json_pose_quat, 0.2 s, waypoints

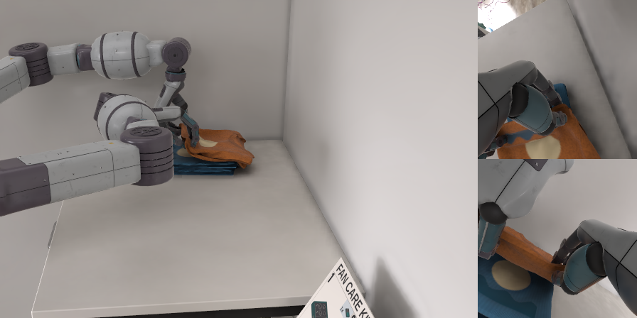R 794 318 97, 55 -11 -83, 81 -16 56, 2, tips 20 51 151, 31 73 154, 7 73 154. L 826 457 96, 54 -2 -84, 84 -5 54, 2, tips 26 -48 152, 30 -72 154, 6 -69 153. Base. Camera 265 -1342 775, 36 85 -39, 93 -38 3
{"right": {"position": [0.794, 0.318, 0.097], "rotation": [0.225, 0.739, 0.607, 0.185], "gripper": 0.002, "thumb": [0.020, 0.051, 0.151], "index": [0.031, 0.073, 0.154], "middle": [0.007, 0.073, 0.154]}, "left": {"position": [0.826, 0.457, 0.096], "rotation": [0.203, 0.696, 0.660, 0.196], "gripper": 0.002, "thumb": [0.026, -0.048, 0.152], "index": [0.030, -0.072, 0.154], "middle": [0.006, -0.069, 0.153]}, "base": [0.000, 0.000, 0.000]}

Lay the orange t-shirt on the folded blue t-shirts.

{"right": {"position": [0.779, 0.322, 0.083], "rotation": [0.220, 0.741, 0.609, 0.178], "gripper": 0.000, "thumb": [0.025, 0.074, 0.141], "index": [0.029, 0.054, 0.147], "middle": [0.006, 0.064, 0.150]}, "left": {"position": [0.811, 0.461, 0.084], "rotation": [0.196, 0.701, 0.660, 0.186], "gripper": 0.000, "thumb": [0.025, -0.076, 0.140], "index": [0.030, -0.052, 0.146], "middle": [0.006, -0.062, 0.149]}}
